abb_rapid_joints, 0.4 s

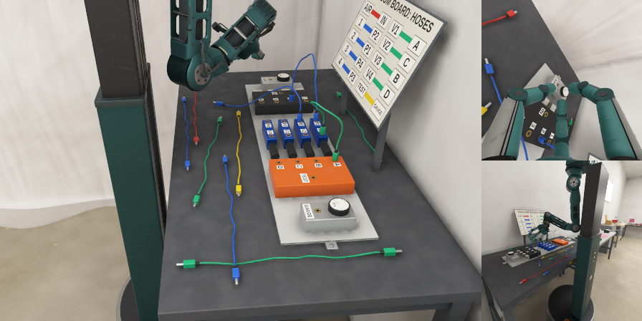R joints -39 -14 130 45 -106 19, 225 306 186, 22 80 -55, 87 10 48, 25, tips 0 -20 152, 18 10 152, -18 10 153. Torso joints 791. Base. Camera 46 -1031 647, 10 83 -54, 99 -12 0
MoveAbsJ [-39.2,-14.0,129.8,44.8,-106.3,19.3], vmax, fine, tool0;
g_MoveTo 24.9;
Set_thumb [0.0,-20.5,152.2];
Set_index [18.1,10.5,152.3];
Set_middle [-18.1,10.4,152.6];
Set_torso [791.2];
Set_base [0.0,0.0,0.0];

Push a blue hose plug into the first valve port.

MoveAbsJ [-34.2,-11.0,121.3,62.6,-111.7,45.3], vmax, fine, tool0;
g_MoveTo 24.8;
Set_thumb [0.0,-20.1,152.2];
Set_index [18.1,10.3,152.3];
Set_middle [-18.1,10.3,152.6];
Set_base [0.2,0.0,0.0];
